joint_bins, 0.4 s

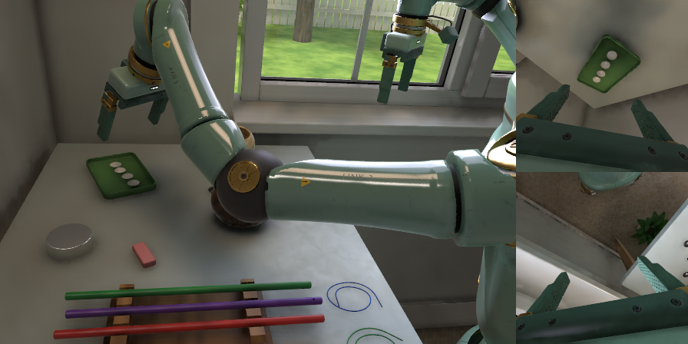R joints 147 42 -97 121 -96 112 -139, 449 -153 175, 0 0 -100, 0 100 0, 110. L joints 96 26 -36 67 86 -123 61, 768 285 123, 44 -1 -90, 2 100 0, 100. Torso joints 106. Camera 177 749 437, 49 -73 -48, -80 -59 8

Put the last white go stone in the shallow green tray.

128 128 128 128 128 128 128 255 135 128 128 128 137 117 135 232 128
